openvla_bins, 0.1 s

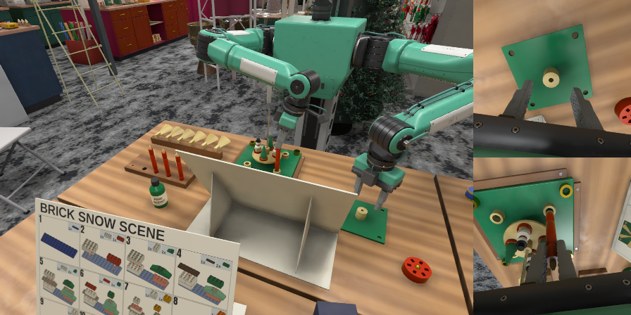R 140 -48 859, -22 74 63, -35 54 -76, 14. L 365 116 735, 2 82 58, 59 45 -67, 54. Base. Camera 606, -3 -82 -57

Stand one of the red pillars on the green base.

128 130 130 128 128 128 0 128 128 128 128 128 128 126 128 128 128
